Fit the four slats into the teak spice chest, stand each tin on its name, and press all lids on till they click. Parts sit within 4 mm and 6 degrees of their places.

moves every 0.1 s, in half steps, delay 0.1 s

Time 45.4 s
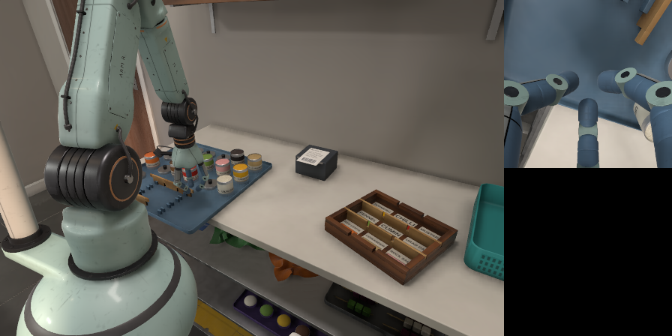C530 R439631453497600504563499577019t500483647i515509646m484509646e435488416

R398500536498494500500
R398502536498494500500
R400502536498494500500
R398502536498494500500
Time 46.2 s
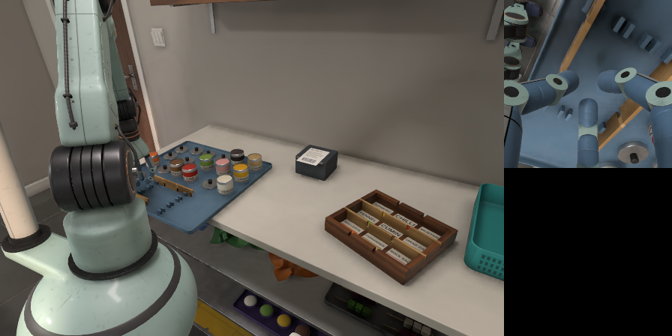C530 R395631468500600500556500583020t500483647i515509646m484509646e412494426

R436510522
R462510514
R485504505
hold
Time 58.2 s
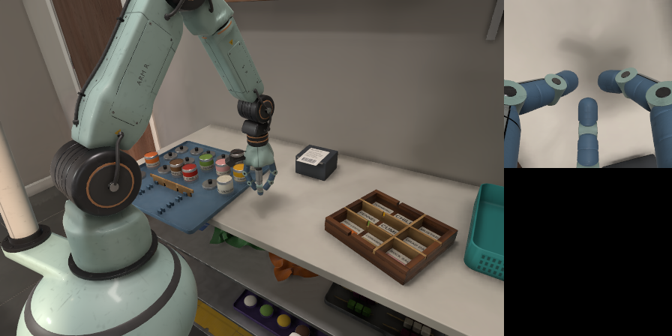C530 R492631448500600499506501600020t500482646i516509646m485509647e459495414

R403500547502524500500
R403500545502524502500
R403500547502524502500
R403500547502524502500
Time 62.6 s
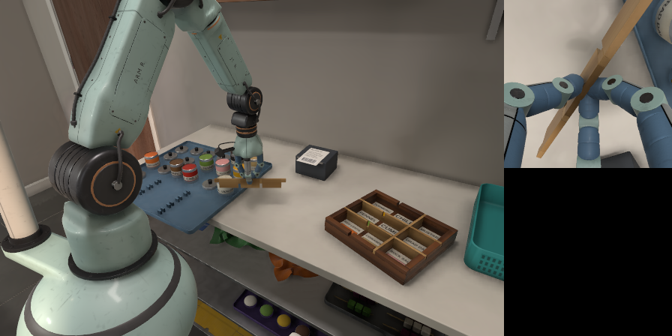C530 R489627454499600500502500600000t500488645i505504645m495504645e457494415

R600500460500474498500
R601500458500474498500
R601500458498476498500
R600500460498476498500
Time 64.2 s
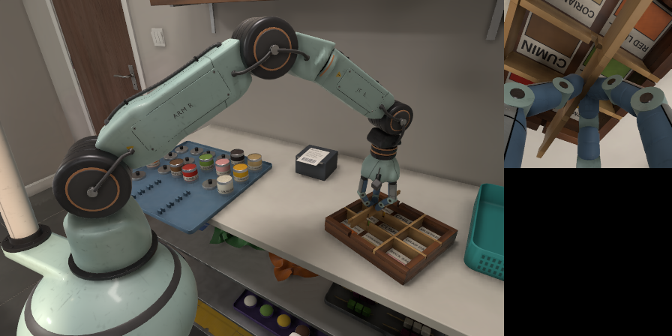C530 R571632421499600500443499582000t500488645i505504645m495504645e500525399

hold
hold
R500502500498502496500
R500504500499502494500
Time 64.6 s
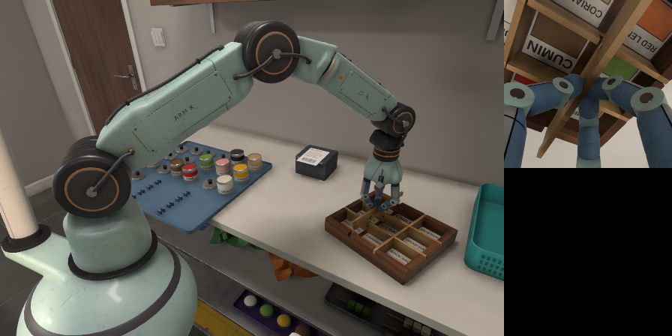C530 R572632420500600500443500582000t500488645i505504645m495504645e501525399

R498506500500502496500
R500508500
R500512500
R500516500
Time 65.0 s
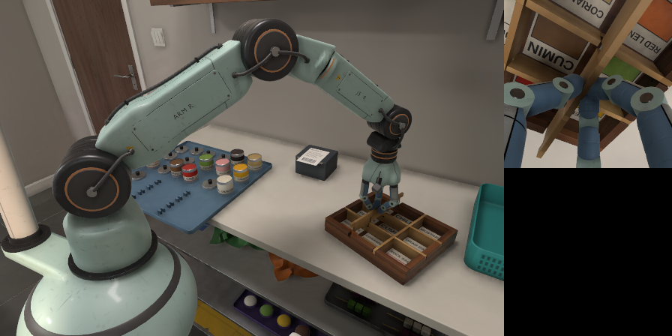C530 R572634420503600500444502583000t500488645i505504645m495504645e500525399

hold
hold
R500500500
hold
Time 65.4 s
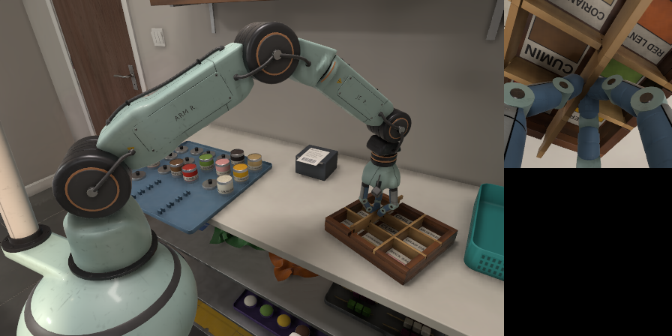C530 R572636420502600500444501583000t500488645i505504645m495504645e501526399

R500502500
R500506500500500502500
R500512500
R502510502
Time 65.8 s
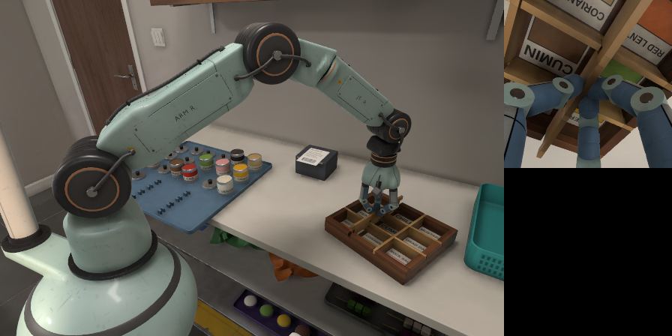C530 R572636420502600500444501583000t500488645i505504645m495504645e501526399

R502506502
R498502502
R496500502
R496500500
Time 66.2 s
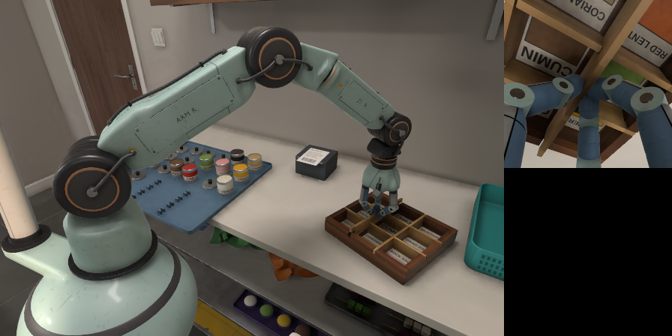C530 R572638421502600500444501583000t500488645i505504645m495504645e501528400

R498500496
R503502494
hold
R502502498
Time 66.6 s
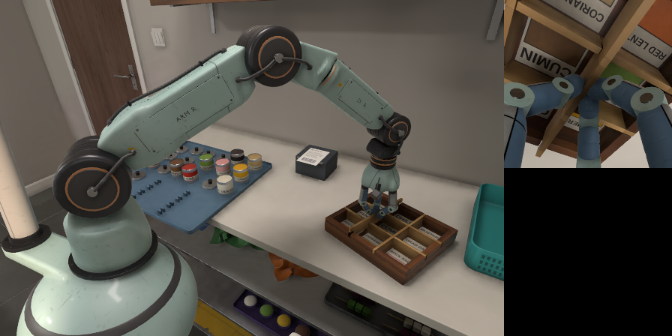C530 R572638420502600500444501583000t500488645i505504645m495504645e501527400

R500504502
R498504504
R498504504
R500502500
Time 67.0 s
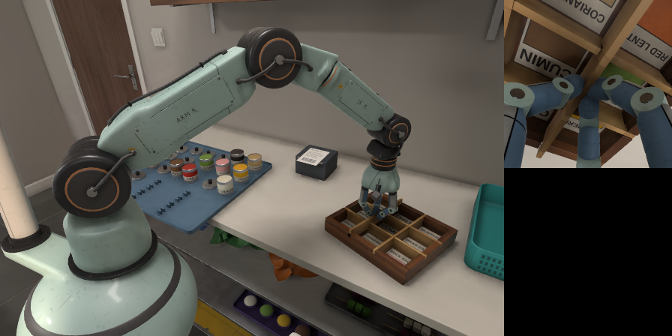C530 R572639421502600500444501583000t500488645i505504645m495504645e502528400

R502502496
R502504496
R500506500
Rt500526483
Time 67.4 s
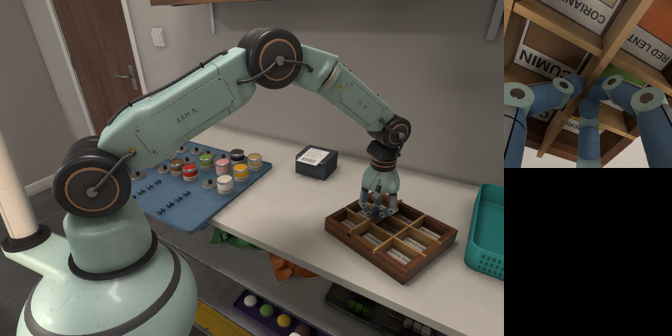C530 R572639420502600500444501583000t500488645i505504645m495504645e502528400

hold
hold
R500504500502500500500
R500510500t500520488i476485480m524485480
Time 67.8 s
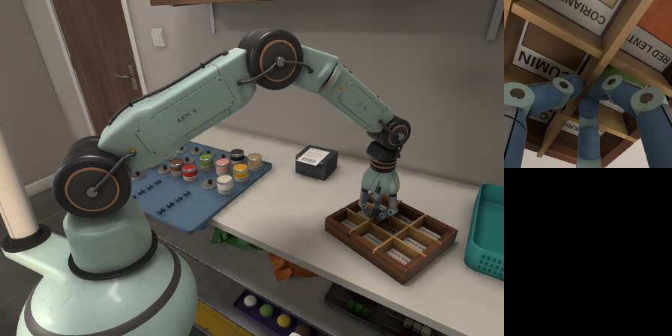C530 R572640420502600500444501583000t500488645i505504645m495504645e502529400

R500510500t500507496i491495494m509494494
R500504500t500499500i501500500m499500500
R500502500t500497500i503502500m497502500
Rt500496500i504502500m496502500
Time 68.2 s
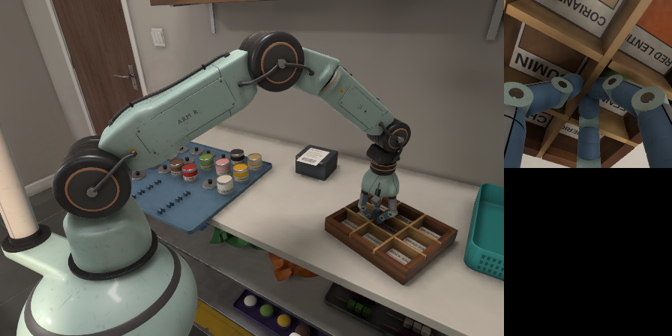C530 R572642420502600501444500583003t500487646i506504645m494505646e502530400

hold
hold
R496468504t500502500
R489440511t500497500i507504500m492504500
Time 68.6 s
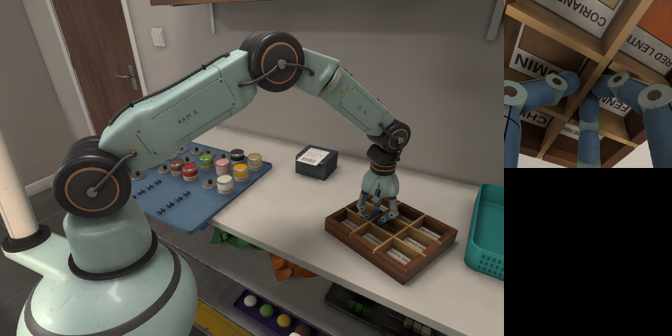C530 R572642420502600501444500583010t500483646i509506645m491507646e502530400

R467438533502500500500t500484501i518510501m481510501
R444452557t500475501i525514501m475514501
R433466570
R428478573502500500500m488507500
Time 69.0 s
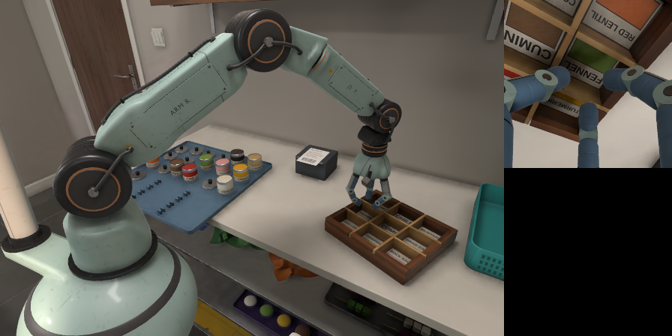C530 R564629429502600502444500583050t500465647i528516646m472517647e493517404

R426486573
R426490573502500500500i502501500
R426494575m499500500
R428496575504500500500i501500500
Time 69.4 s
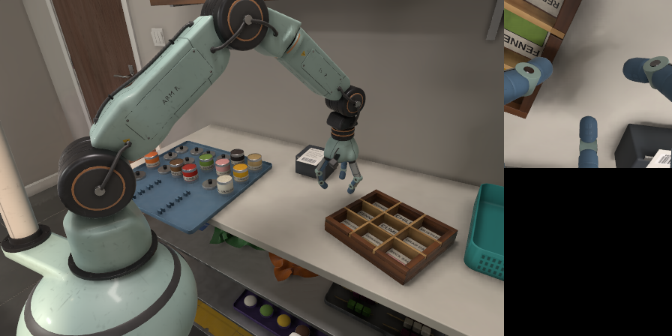C530 R549626444502600502444499583066t500459647i535521646m464521647e486512409

R426498573
R426498573
R426498575502500500500
R428500575504500500500
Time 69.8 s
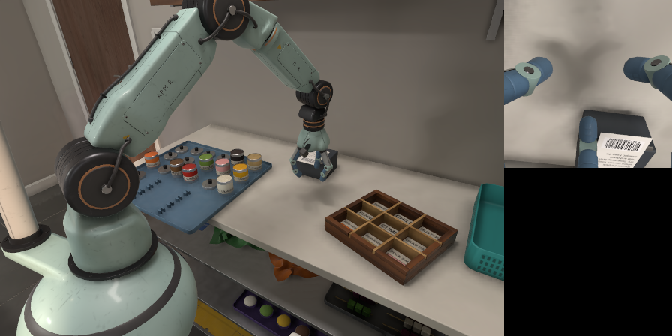C530 R533626460503600504444498583067t500459647i536521646m464521647e477508416

R426500575
R426500573
R426500573504498500500
R426500575
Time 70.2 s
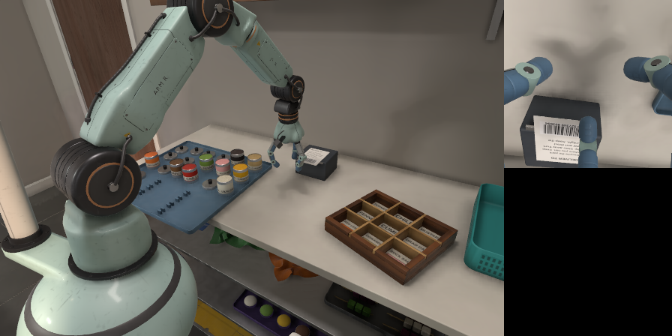C530 R517625476503600505444497583067t500459647i536521646m464521647e469508424

R426500575
R426502575504500500500
R426502575
R426500575
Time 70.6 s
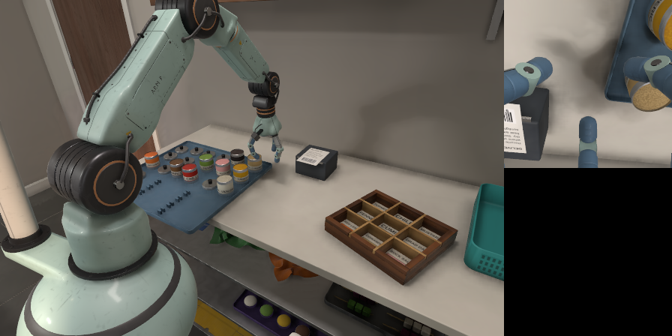C530 R499626495503600508443495582067t500459647i536521646m464521647e459510433

R426502573502500500500
R428504573504500500500
R428504573
R431506568
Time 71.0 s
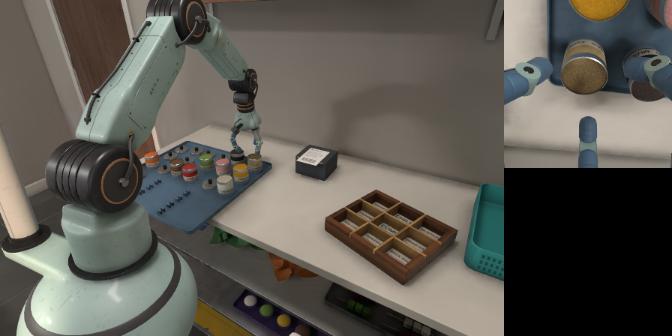C530 R485626509504600509443495582067t500459647i536521646m464521647e454513438

R444508555
R462510540
R480506522
hold
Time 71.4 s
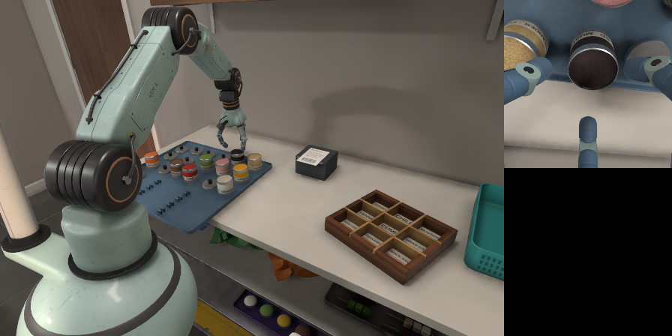C530 R472628522503600509443494582067t500459647i536521646m464521647e448519445

hold
hold
R504526498502500500500t500501500
R506552499t500507499i492496499m508495499
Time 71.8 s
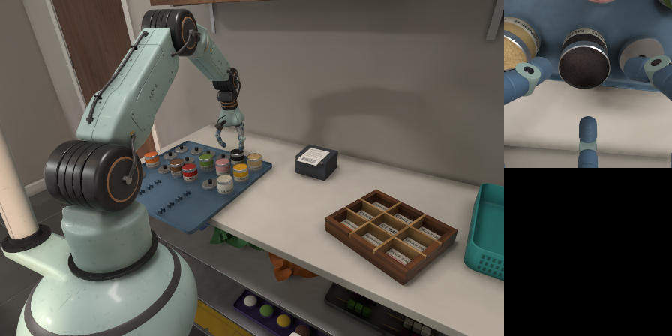C530 R472628522503599510443494582067t500459647i536521646m464521647e448520445

R504554498t500505500i496498500m504498500
R502540500t500505500i496498500m504498500
R500522500t500504500i497498500m504498500
R500506500t500505500i497498500
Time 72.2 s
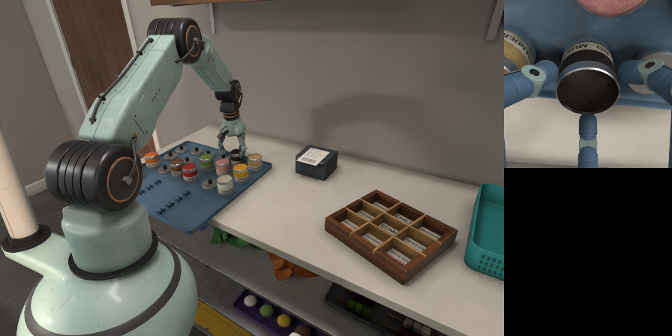C530 R472638522503599510443493582057t500464646i532519646m468518646e449525448

Rt500505500i497498500m504498500
Rt500499500i497498500m499500500
R500496500t500506498i493496498m507495498
R500476500t500518494i479488492m522487491
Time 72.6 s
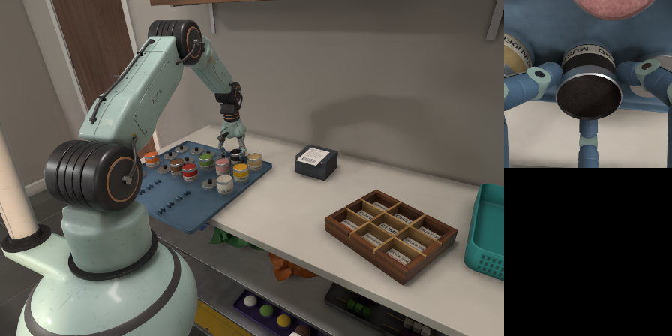C530 R472639522503599510443493582051t500467647i529517646m471518647e449525448

R502450498t500529487i468482482m534480481
R509424491t500530486i466480479m536479478
R520412480500502500500
R544432458500504500500i467480480
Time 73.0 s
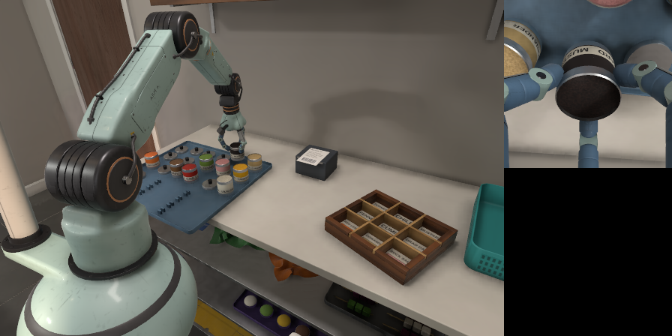C530 R473629521503599511443493582047t500470646i527516646m472517646e448519445

R568464440500504500500
R579486429498504502500
R582496428498506500500
R582500428500506500500
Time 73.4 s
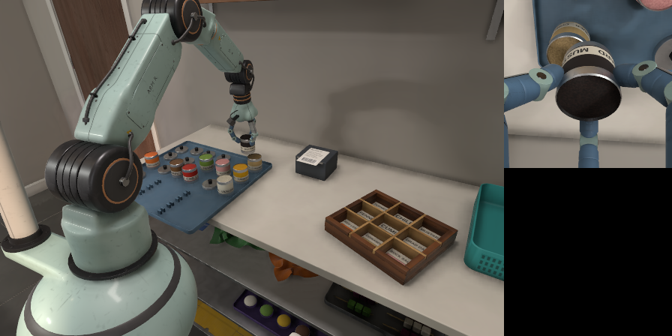C530 R486619510503599510446493584046t500470646i527516646m473517646e453510436

R582500428500506500500
R584500428498506500500
R582500428498506500500
R582498428498506500500
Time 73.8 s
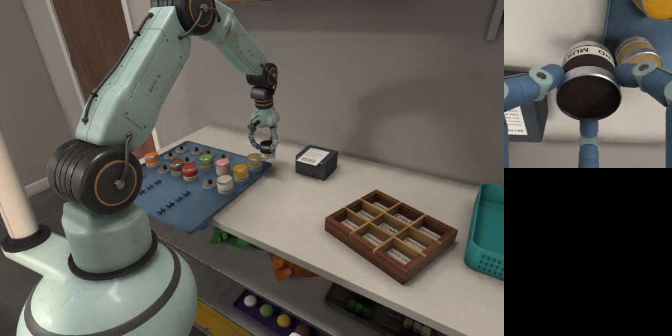C530 R504619494503599510450493586046t500470646i527516646m473517646e462507428

R582498426498506498500
R582500426498506498500
R582500428500506500500
R582500428500506500500
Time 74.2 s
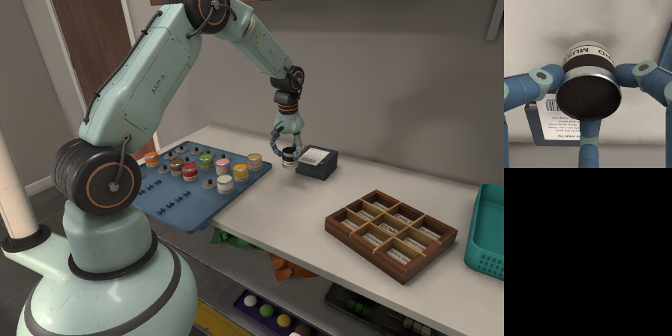C530 R522619478504599509454494588046t500470646i527516646m473517646e470506421

R582500428498506498500
R582500428498506498500i467481480m534477478
R582500428500506500500
R582500428500506500500
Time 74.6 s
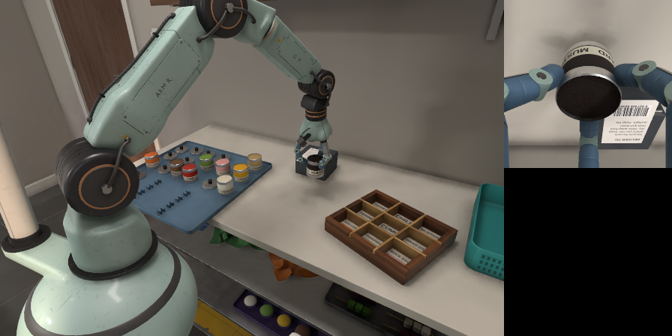C530 R540619462505599509458494590046t500470646i527516646m473517646e478508414

R582498428
R582500428498504500500
R581500430498506498500
R579500429500506498500
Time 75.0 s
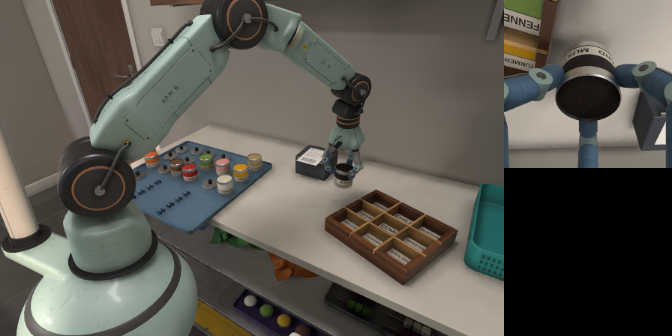C530 R558619446504600509461493592046t500470646i526516645m472516646e488513407

R580500427500506500500
R582502426498506500500
R584504428498506498500
R582506428500506498500
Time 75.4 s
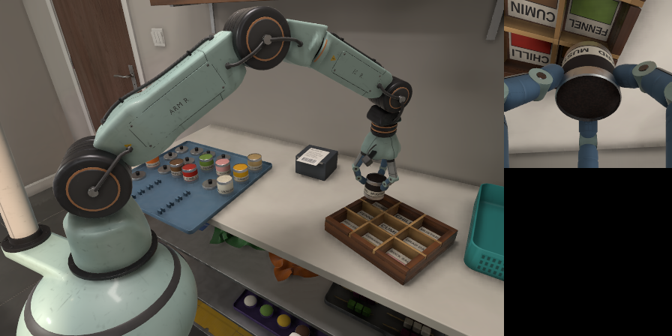C530 R576620430505600508465494593046t500470646i526516645m472516646e498521400

R580508427500506498500
R579512429
R573516437500502500500
R555524453500502500500
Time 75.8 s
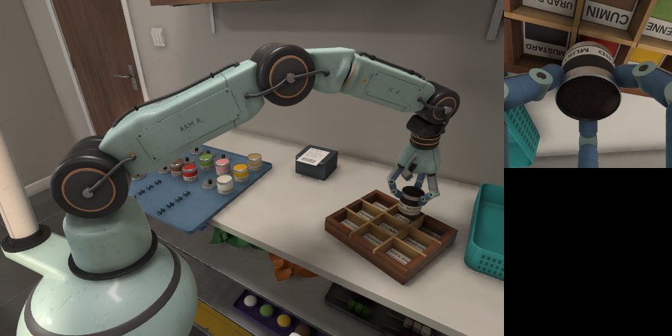C530 R594621414506600508468494595046t500470646i526516645m472516646e508537392

R535526471
R517516486
hold
hold
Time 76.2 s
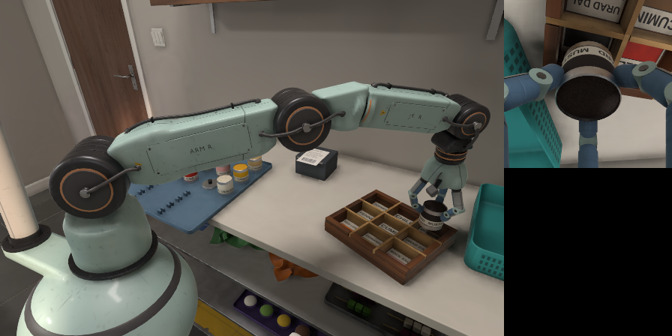C530 R602626406505600508469494595046t500470646i526516645m472516646e514554387

hold
hold
hold
R500514498500500498500
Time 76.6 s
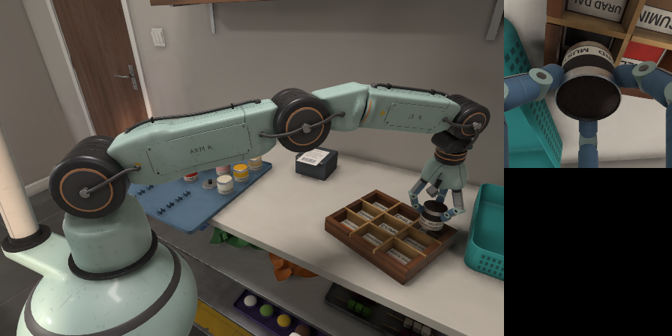C530 R602626407506600508469494595046t500470646i526516645m472516646e514554387

R500528498500500496500
R500534498
R500536500
R500530500
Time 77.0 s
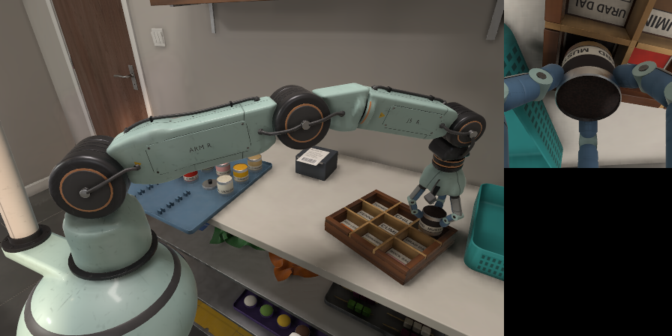C530 R602631406507599508469494595046t500470646i526516645m472516646e514553387

R500520500t500522491i475484487m528483485
R500512500t500508498i491494497m510494497
R500508500t500499500i501500500m499500500
Rt500497500i502502500m497501500
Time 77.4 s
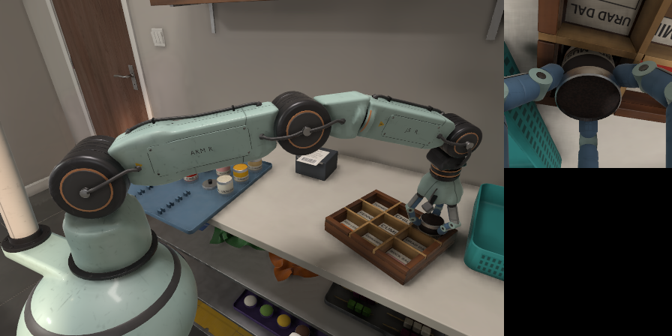C530 R602636406507599508469494595047t500469646i527516646m472517646e514556387

Rt500495500i504502500m496502500
Ri503502500
Rt500498500
R500494500t500498500i502501500
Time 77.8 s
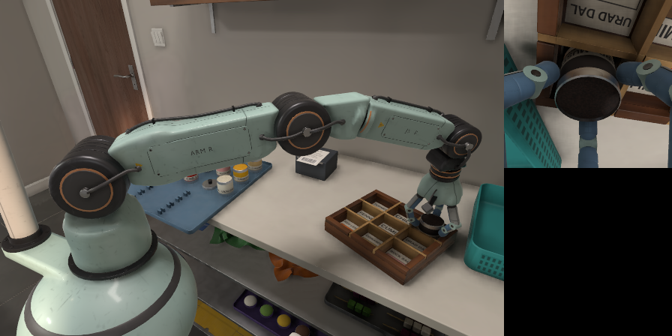C530 R602637406507599508469494595056t500464646i530518646m468519646e514556387

R498468502
R489444507t500495500i505502500m496502500
R460446520498498500500i504502501
R428466535
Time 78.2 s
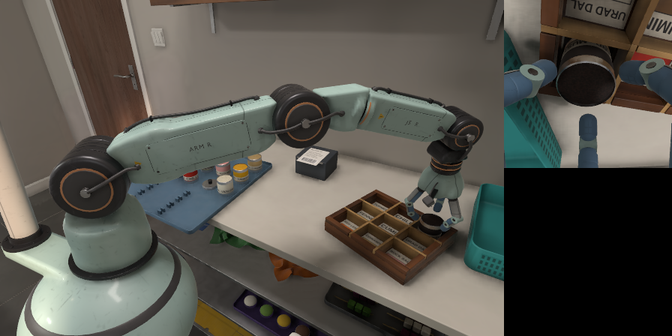C530 R602630407507599508469494595060t500462646i533519646m467519646e513550387

R409482543498494502500
R405494545498492502500i501500500
R407500543498492504500
R405502545498492504500
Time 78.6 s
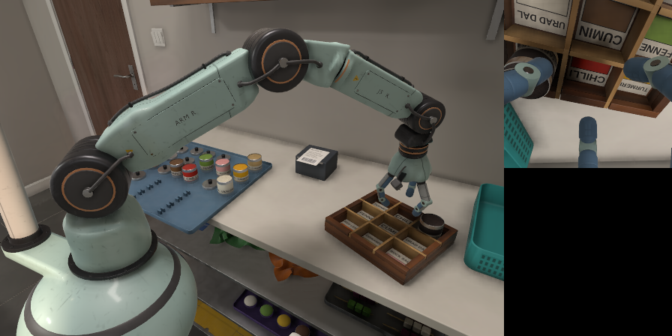C530 R584626415508599507465496594067t500459646i536521647m464521646e503526394

R405502547498492502500
R407500547498490502500
R407500545498490504500
R407500545498492504500
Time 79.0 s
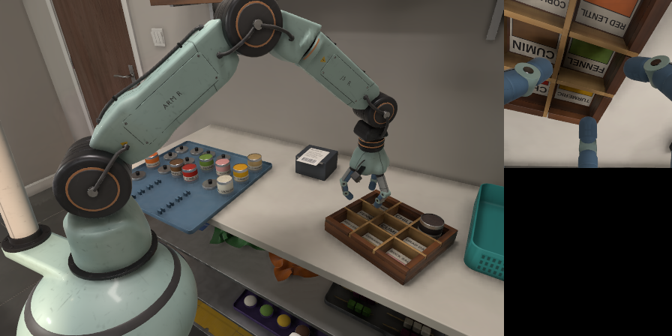C530 R563626426506600506459497591067t500459646i536521647m464521646e492513400

R407500545498492504500
R407500545498490502500
R407502547498492502500
R407500547498492504500
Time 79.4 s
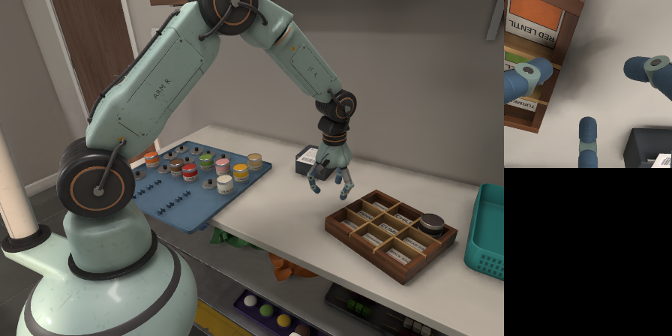C530 R543626435505600504453498588067t500459646i536521647m464521646e481504405

R407500545498490504500
R407500545498490502500
R407500545500492502500
R407500547500492504500
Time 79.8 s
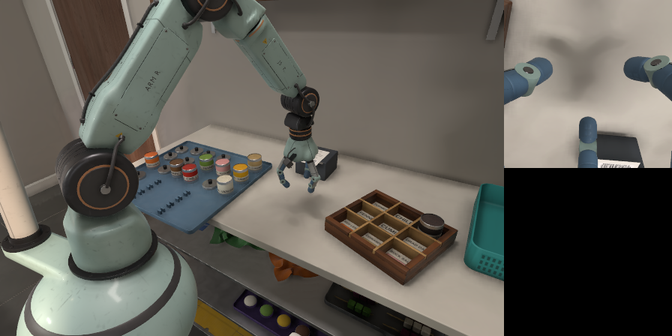C530 R522626445504600503447500585067t500459646i536521647m464521646e471499410

R407500547498492504500
R407502545498492504500
R407500545500490502500
R407500545500490502500
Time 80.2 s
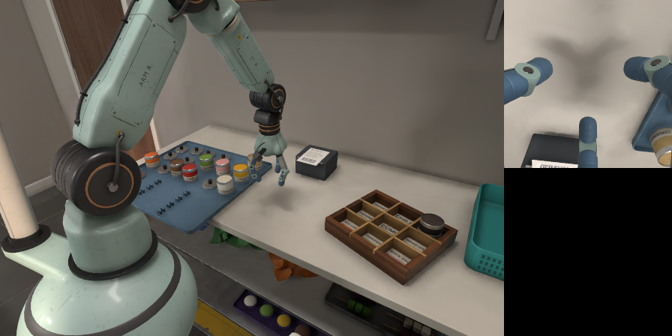C530 R501626456502600501442500582067t500459646i536521647m464521646e461496415

R405502547498492504500
R409504547498492504500
R411504545500494502500
R413506542500496502500
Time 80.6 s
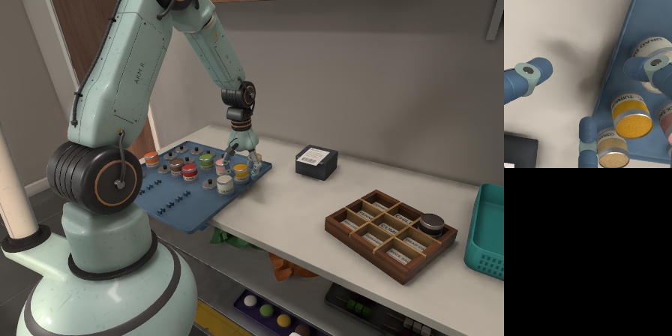C530 R481626465501600500437501578067t500459646i536521647m464521646e452495419

R430508533
R449510525
R473508513
hold
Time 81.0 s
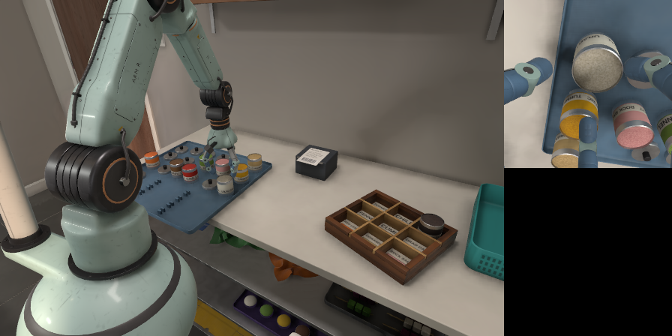C530 R465628473501600500436501576067t500459646i536521647m464521646e445496424

hold
hold
R500524500500498500500
R498548500t500506499i492495498m508495498
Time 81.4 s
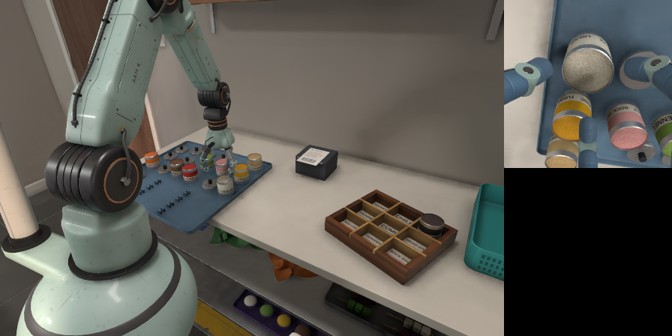C530 R464628473500600500436500577067t500459646i536521647m464521646e445496424

R500550500t500504500i496498500m504498500
R500538498502500500500t500504500i496498500m504498500
R500520498t500503501i497498501m503499501
Rt500504501m503498501
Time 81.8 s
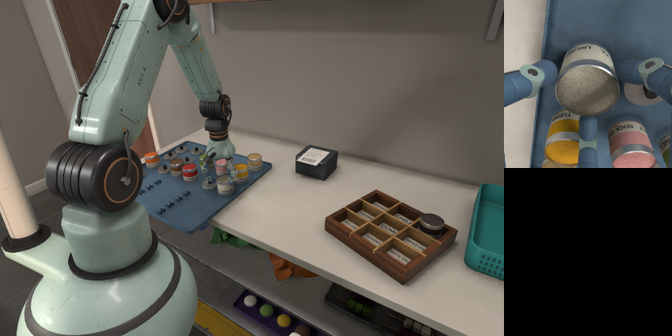C530 R464638473500600500435500576058t500463646i532518646m468518646e447501430

R500500500t500504500i496498500m503498500
Rt500505500i496498500m504498500
R500496500t500501500i499499500m501499500
R502476498t500512497i486492495m515491495
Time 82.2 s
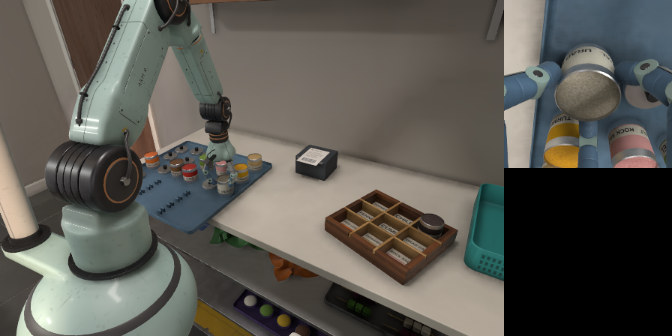C530 R464639473500600501435500576051t500467647i529517647m471517647e447502430

R511456493t500523491i472484486m528483486
R536448477t500531485i464479477m536479477
R564450460500498500500m535480478
R583462450t500529486i465479478
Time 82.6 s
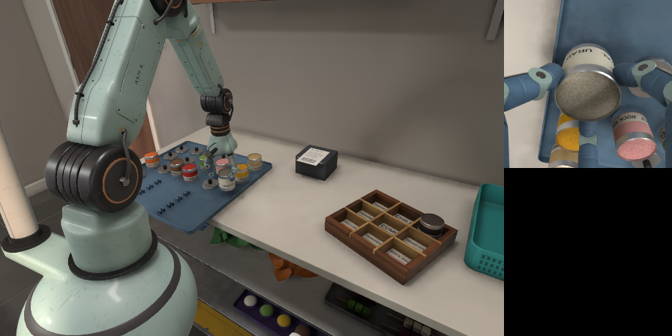C530 R467631471500600501435500576046t500469646i527516646m473516646e447497425

R590476447498498500500
R592484443498496500500t500528487
R592488443498496500500
R592492443498496500500
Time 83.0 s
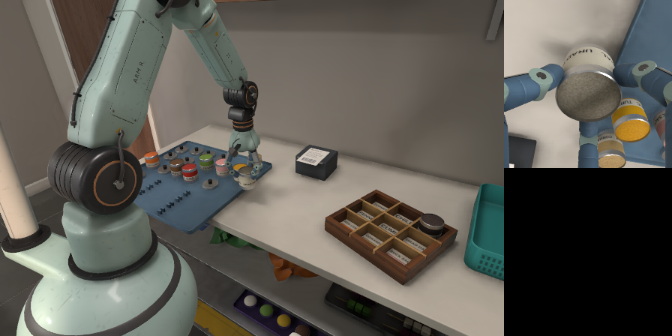C530 R487625459499600501433499574046t500470646i527516646m473516646e454493416

R594496443
R592498445500498498500
R592498445500496498500
R592498443498496498500
